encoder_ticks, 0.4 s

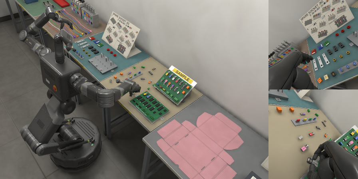R joints 29 116 -37 125 104 -30 0, 372 -404 45, -1 0 -100, 95 32 -1, 4, tips 18 33 107, 18 59 108, 7 45 62, -10 43 56, -22 42 51. L joints 116 92 -66 116 93 -95 24, 359 431 238, 0 0 -100, -100 0 0, 96, tips 15 12 123, 21 -106 124, 4 -106 125, -13 -107 122, -28 -104 102. Torso joints 215. Base. Camera -560 -1250 1346, 53 47 -70, 70 -71 5
2373,3367,1627,3465,3233,1708,2043,4,18,33,107,18,59,108,7,45,62,-10,43,56,-22,42,51,3368,3097,1298,3368,3109,964,2324,96,15,12,123,21,-106,124,4,-106,125,-13,-107,122,-28,-104,102,215,0,0,2048

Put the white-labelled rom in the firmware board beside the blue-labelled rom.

2285,3356,1729,3481,2831,1579,2733,0,18,41,102,19,50,104,7,45,62,-10,42,56,-22,42,51,3369,3096,1299,3368,3110,962,2324,96,15,12,123,21,-106,124,4,-106,125,-13,-107,122,-28,-104,102,214,0,0,2048
